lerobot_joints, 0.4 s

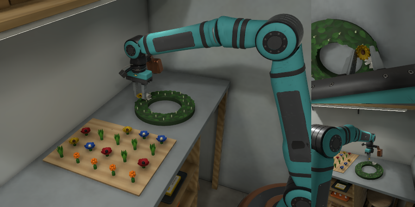R joints -5 14 93 0 73 91, 790 59 75, 0 0 -100, 100 6 0, 31. Camera 35 915 692, 53 -68 -51, -80 -60 -4
{"j1.pos": -4.6, "j2.pos": 14.1, "j3.pos": 92.5, "j4.pos": 0.0, "j5.pos": 73.0, "j6.pos": 91.1, "grip.pos": 28}

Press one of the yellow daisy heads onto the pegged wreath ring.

{"j1.pos": -4.6, "j2.pos": 14.6, "j3.pos": 94.3, "j4.pos": 0.0, "j5.pos": 70.8, "j6.pos": 91.0, "grip.pos": 28}
